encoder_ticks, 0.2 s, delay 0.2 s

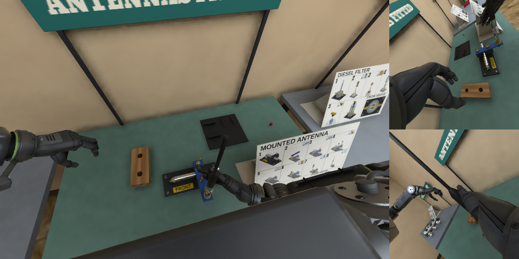R joints 33 80 -109 143 55 33 56, 200 -72 285, -22 98 -1, 98 22 -1, 21, tips 44 90 60, 22 117 85, 4 129 85, -15 122 82, -33 102 74. L joints 60 89 -62 135 99 -53 -18, 374 235 320, -1 0 -100, -50 87 1, 40, tips 13 -12 105, 20 -65 105, 6 -66 105, -8 -34 56, -18 -33 50. Torso joints 910. Base. Head -14 55. Camera 134 -21 708, 55 -14 -82, -24 -97 0
2425,2953,811,3672,2679,2423,2681,21,44,90,60,22,117,85,4,129,85,-15,122,82,-33,102,74,2734,3064,1338,3587,3174,1444,1843,40,13,-12,105,20,-65,105,6,-66,105,-8,-34,56,-18,-33,50,910,0,0,2048,1890,2673

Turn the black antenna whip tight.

2418,3026,791,3657,2560,2482,2786,23,47,87,62,22,119,83,4,128,86,-15,121,82,-34,102,72,2735,3053,1338,3576,3173,1439,1842,40,13,-12,105,20,-65,105,6,-65,105,-8,-34,56,-18,-33,50,910,-1,0,2048,1890,2673
